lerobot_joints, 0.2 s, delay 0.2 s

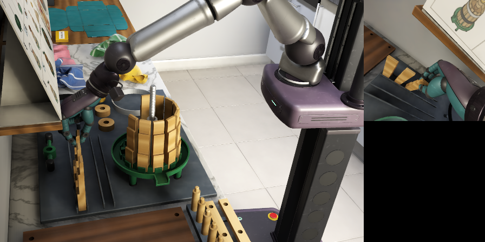R joints -29 52 -19 69 17 24 0, 719 223 145, 1 0 -100, 99 17 1, 3, tips 15 35 124, 22 54 125, 5 53 125, -9 40 61, -20 38 54. Torso joints 752. Base. Camera 630 1134 791, -16 -83 -54, -99 14 7
{"j1.pos": -29.4, "j2.pos": 52.5, "j3.pos": -18.6, "j4.pos": 68.6, "j5.pos": 16.8, "j6.pos": 24.0, "j7.pos": 0.0, "grip.pos": 3, "thumb_x.pos": 15.1, "thumb_y.pos": 35.3, "thumb_z.pos": 123.7, "index_x.pos": 22.3, "index_y.pos": 54.3, "index_z.pos": 125.0, "middle_x.pos": 5.2, "middle_y.pos": 52.7, "middle_z.pos": 125.1, "ring_x.pos": -9.3, "ring_y.pos": 40.3, "ring_z.pos": 60.9, "little_x.pos": -20.2, "little_y.pos": 38.1, "little_z.pos": 54.3, "t1.pos": 751.9, "forward.pos": 0.0, "left.pos": 0.0, "turn_left.pos": 0.0}

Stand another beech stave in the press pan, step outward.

{"j1.pos": -36.3, "j2.pos": 45.4, "j3.pos": -25.8, "j4.pos": 78.4, "j5.pos": 16.3, "j6.pos": 18.9, "j7.pos": 5.6, "grip.pos": 0, "thumb_x.pos": 18.1, "thumb_y.pos": 61.7, "thumb_z.pos": 112.2, "index_x.pos": 20.8, "index_y.pos": 42.0, "index_z.pos": 119.4, "middle_x.pos": 5.2, "middle_y.pos": 40.2, "middle_z.pos": 118.4, "ring_x.pos": -9.5, "ring_y.pos": 40.5, "ring_z.pos": 60.9, "little_x.pos": -20.1, "little_y.pos": 38.0, "little_z.pos": 53.9, "t1.pos": 751.9, "forward.pos": 0.0, "left.pos": 0.0, "turn_left.pos": 0.0}
